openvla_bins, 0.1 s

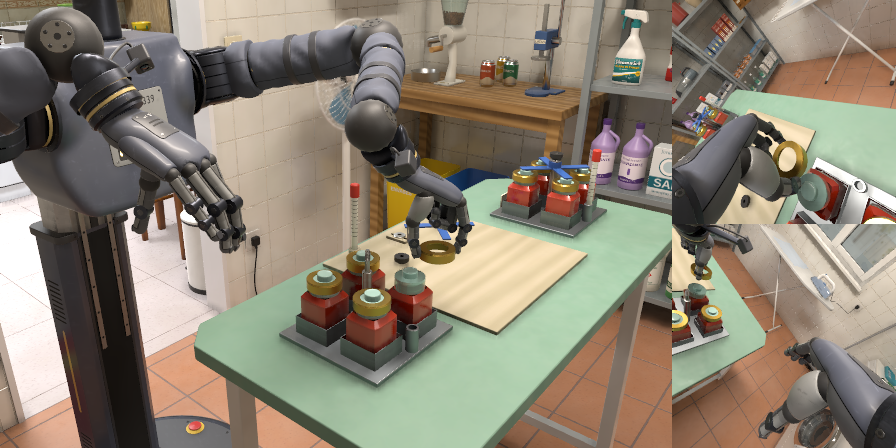R -164 5 681, 1 92 39, 96 10 -26, 96, tips 15 -12 123, 21 106 124, 4 106 125, -13 107 122, -28 104 102. L 157 36 957, 2 92 39, -98 10 -20, 33, tips 15 -14 124, 16 -78 125, 6 -45 63, -10 -42 56, -22 -41 51. Base. Camera 557, -1 -92 -39

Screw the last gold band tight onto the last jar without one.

128 128 128 128 128 128 255 128 128 128 128 128 128 128 128 128 128 128 128 128 128 128 121 130 126 128 113 122 45 128 128 128 128 128 128 128 128 128 128 128 128 128 128 128 128 128 128
